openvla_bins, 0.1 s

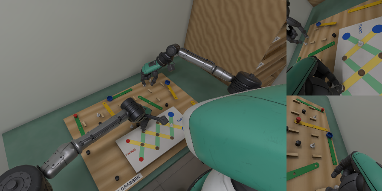R 27 -63 925, -3 69 72, -100 -1 -3, 11, tips 15 29 124, 15 65 125, 6 43 74, -10 40 66, -21 39 60. L 2 136 754, -6 76 64, -33 59 -73, 0, tips 16 -39 124, 16 -55 125, 7 -45 62, -10 -43 55, -22 -42 51. Base. Camera 1502, 2 -68 -73

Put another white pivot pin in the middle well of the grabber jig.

125 125 137 128 128 128 29 128 128 128 128 128 128 128 128 128 128 128 128 128 128 128 128 128 128 128 128 128 0 128 128 128 128 128 128 128 128 128 128 128 128 128 128 128 128 128 128
